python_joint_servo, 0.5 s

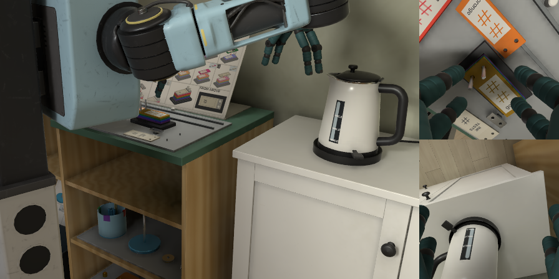R joints 111 36 -95 86 -74 98 141, 507 -161 261, 0 0 -100, 0 100 0, 112, tips 19 -66 131, 19 66 131, -19 66 131, -19 -66 131. L joints 107 76 -113 117 -92 80 11, 421 325 102, 4 1 -100, 86 -51 3, 47, tips 19 32 131, 19 -31 131, -19 -31 131, -19 31 131. Torso joints 661. Base. Camera -339 -850 463, 62 71 -35, 76 -65 2
right.servo_j([1.933, 0.632, -1.661, 1.507, -1.287, 1.713, 2.453])
right.gripper.move(0.112)
right.move_thumb(0.019, -0.066, 0.131)
right.move_index(0.019, 0.066, 0.131)
right.move_middle(-0.019, 0.066, 0.131)
right.move_ring(-0.019, -0.066, 0.131)
left.servo_j([1.868, 1.326, -1.980, 2.050, -1.604, 1.404, 0.185])
left.gripper.move(0.047)
left.move_thumb(0.019, 0.032, 0.131)
left.move_index(0.019, -0.031, 0.131)
left.move_middle(-0.019, -0.031, 0.131)
left.move_ring(-0.019, 0.031, 0.131)
torso.move(0.661)
base.move(0.000, 0.000, 0.000)

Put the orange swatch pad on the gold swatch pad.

right.servo_j([1.932, 0.633, -1.662, 1.508, -1.288, 1.712, 2.453])
left.servo_j([1.870, 1.382, -1.986, 2.039, -1.670, 1.378, -0.720])
left.move_middle(-0.019, -0.032, 0.131)
